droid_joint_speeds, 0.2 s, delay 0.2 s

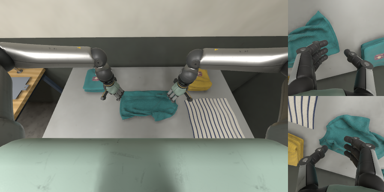R joints 90 44 -109 115 -73 -12 41, 463 -210 984, 7 -2 -100, -49 87 -6, 43, tips 0 -31 145, 23 30 147, 0 30 146, -23 30 147. L joints 92 39 -111 112 -71 -11 47, 476 194 982, 7 3 -100, 41 91 6, 44, tips 0 31 145, 23 -30 147, 0 -30 147, -23 -30 147. Torso joints 875. Base. Head 0 60. Camera 122 0 1585, 49 0 -87, 0 -100 0

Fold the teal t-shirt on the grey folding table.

[0.00, -0.10, -0.03, 0.01, 0.00, 0.08, 0.70, 0.66, 0.000, 0.000, 0.000, 0.000, 0.000, 0.000, 0.000, 0.000, 0.000, 0.000, 0.000, 0.000, -0.06, 0.02, 0.09, 0.04, -0.05, 0.07, 0.69, 0.66, 0.000, 0.000, 0.000, 0.000, 0.000, 0.000, 0.000, 0.005, -0.001, 0.000, 0.006, 0.000, -0.015, 0.000, 0.000, 0.00, 0.00, 0.00]
